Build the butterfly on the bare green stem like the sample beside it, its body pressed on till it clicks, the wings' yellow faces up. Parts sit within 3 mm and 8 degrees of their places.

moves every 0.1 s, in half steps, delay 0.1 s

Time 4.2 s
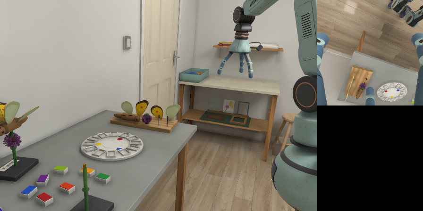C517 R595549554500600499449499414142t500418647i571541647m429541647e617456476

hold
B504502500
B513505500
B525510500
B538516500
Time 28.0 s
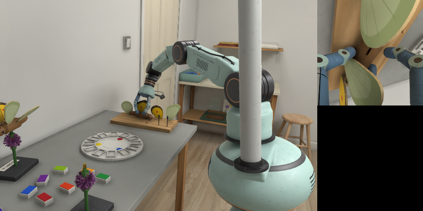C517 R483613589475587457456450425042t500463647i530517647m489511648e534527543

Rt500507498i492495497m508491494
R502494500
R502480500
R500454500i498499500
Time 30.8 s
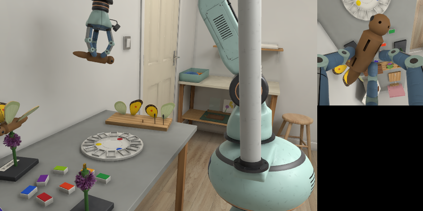C517 R446526490493598480543485411033t500463647i522512645m494509646e534465478

R499508376506472500500
R501516376506472498500
R505522376508470498500
R509530378506470498500
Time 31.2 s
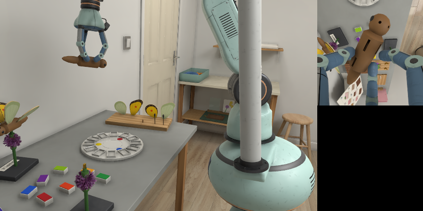C517 R446528463497599485561490421033t500463647i522512645m494509646e535463469

R513536382506472498500
R514542388506472498500
R518550389506470498500
R522558391504472496500
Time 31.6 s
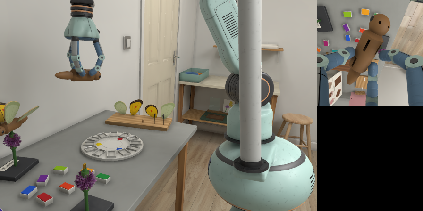C517 R449536438501600491576493436033t500463647i522512645m494509646e533464461

R524566399504474496500
R526572405502476498500
R530580409502480498500
R529584421502484498500
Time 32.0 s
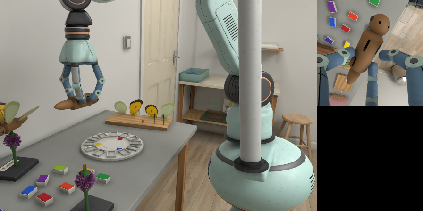C517 R455550416505600495588494452033t500463647i522512645m494509646e529467452

R529584435502488498500
R522578453500492498500
R515568471
R509550486
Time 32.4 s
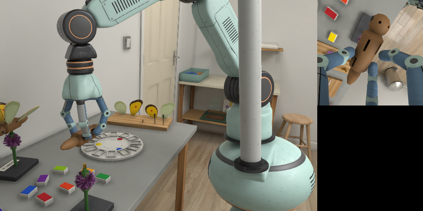C517 R461568401507600498592493461033t500463647i522512645m494509646e525471444

R504530498
R500514502
hold
hold
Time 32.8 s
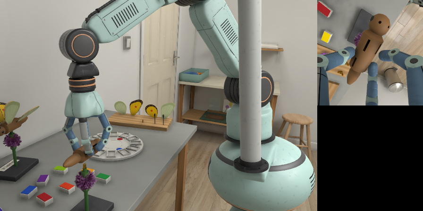C517 R462576400507600497592493461033t500463647i522512645m494509646e523473442

hold
R500492500500500498500
R498482498498502494500
R494476492497504486500
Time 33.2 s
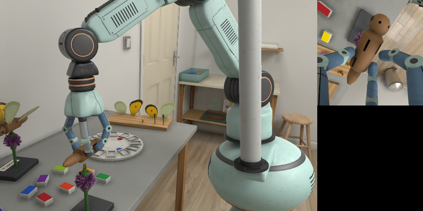C517 R462575400508600497592492461033t500463647i522512645m494509646e523473442

R492478488497506478500
R490496488497506478500
R492516490497506480500
R496522494497504486500
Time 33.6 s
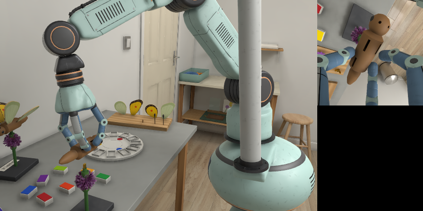C517 R461572397520598495588480458033t500463647i522512645m494509646e518477441

R498518496
hold
R502502500
hold
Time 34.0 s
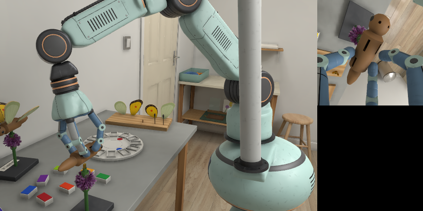C517 R461575396526596493586473457033t500463647i522512645m494509646e514481439

hold
R498506500
R498510502
R500510502
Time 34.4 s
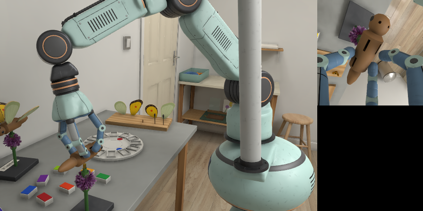C517 R460576396526596493586473457033t500463647i522512645m494509646e514481439

R500508500
R500508500
R500508500
R500506500
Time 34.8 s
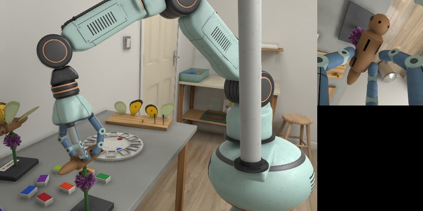C517 R461578396526596493586473457033t500463647i522512645m494509646e513482439

hold
hold
hold
R498504500504500498500
R498508498506500496500
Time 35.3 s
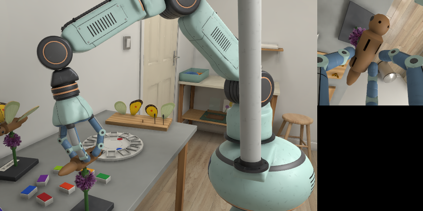C517 R460579396526596493586473457033t500463647i522512645m494509646e513482439

R500510498
R500508500
hold
hold
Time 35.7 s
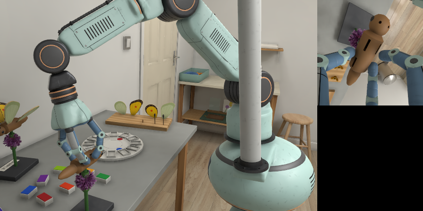C517 R460580396528596495586473456033t500463647i522512645m495509645e512484438

hold
hold
R500500500500498500500
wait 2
Rt500506498i501501500m501495498
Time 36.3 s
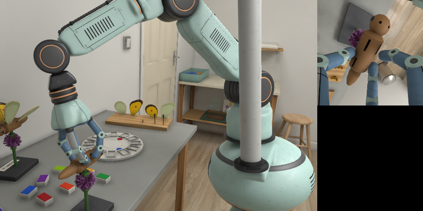C517 R460580396528596496586473457033t500463647i522512645m495509645e512484438

Rt500504499i504503501m491502501
Rt500501500i508505502m479508502
Rt500499500i508505502m476510501
Rt500500499i506503501m478508500
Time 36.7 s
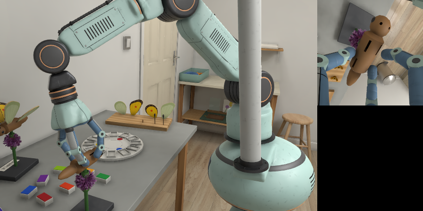C517 R460580396528596496586473457045t500463647i527516646m483514647e512484438

Rt500501500m489503500
Rm496500500
hold
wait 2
R496492502i496498500m504498500
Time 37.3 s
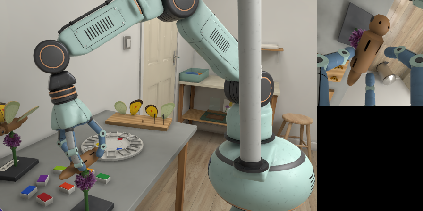C517 R460580396528596496586473457058t500463647i531518647m468518647e512484438

R490482504
R484470507500500502500i496498500m504498500
R482462509502498506500i496498500m504497500
R492464510503496516500t500501500i499499500m502499500
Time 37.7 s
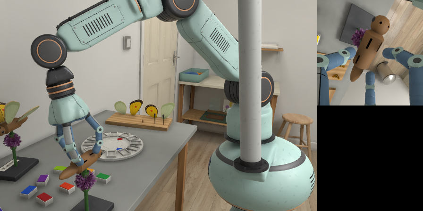C517 R458577397527596496586474457052t500464647i528516647m472517647e512484438

R506472506503494524500t500505499i496498499m504498499
R516486505503492528500t500505500i498499500m502499500
R520502505503494528500t500505500
R514512503503496520500t500505500
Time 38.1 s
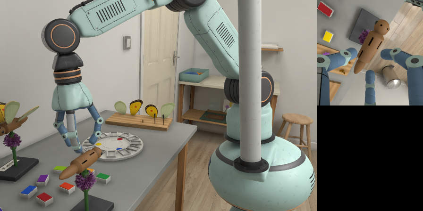C517 R458571399512599498591489460044t500468646i525514646m475514646e520476441

R506514502504498512500t500503499i496497499m504497499
R500510500502498506500t500501500i500499500m501500500
Ri501500500
Rt500500501
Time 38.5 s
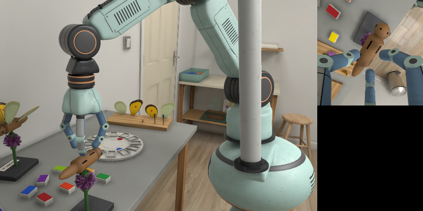C517 R460573399501600500593499462038t500472646i523513646m477513646e524472442

Rt500501500
R500502500t500505500i496498500m504497500
R500506500t500506500
R500508502t500505500
R500506502t500505500i496498500m504498500
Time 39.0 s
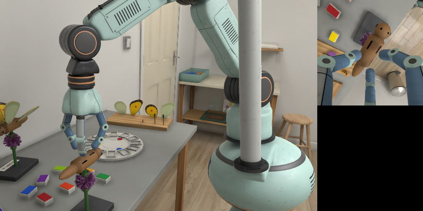C517 R460574399501600500593499462036t500474647i523513646m478513646e524472442

R500504500t500505500i496498500m504498500
Rt500505500i496498500m504498500
R500502500t500505500i496498500m504498500
R500502500t500505500i496498500m504498500
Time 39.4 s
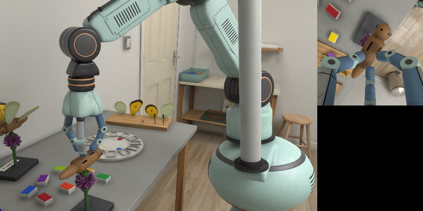C517 R460575400501600500593499462024t500481647i518510646m483510646e524472442

R500504500t500505500i496498500m504498500
R500506500t500505500i496498500m504497500
R500508500t500505500i496498500m504497500
R500508500t500505500i496498500m504497500
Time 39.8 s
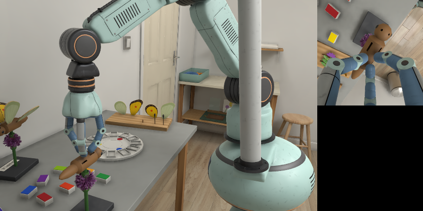C517 R460576400501600500593499462012t500488647i513508646m488507647e523473442

R500506500t500505500i496498500m505498500
R502506500500502500500t500505500i496498500m505498500
R500508500i496498500m504498500
R500512502500502498500t500507496i493496496m507496496
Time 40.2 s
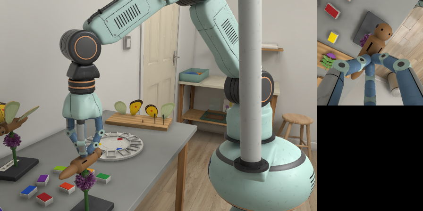C517 R460576399500600500593500462002t500493647i509505646m492505647e523473442

R502516502
R502518502
R502520500
R504522502
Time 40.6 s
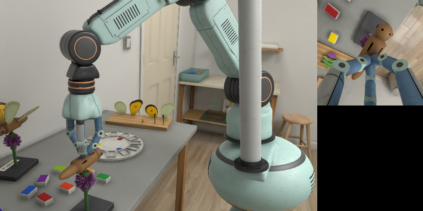C517 R459577399500600499592499461000t500494646i507504646m493505646e523473441

R504526502
hold
hold
R502514500502500498500t500504498i497498498m504497498
R500502500500500500500t500495500i504501500m497501500
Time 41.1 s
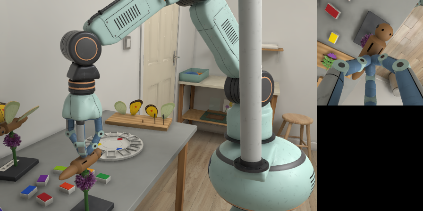C517 R459577399500600499592500461000t500494646i507505645m493505646e523473441

R500490502t500485501i511506501m489506501
R502478506t500483500i513507501m486507501
R507468524500504500500t500488500m489506501
R512468547500510500500
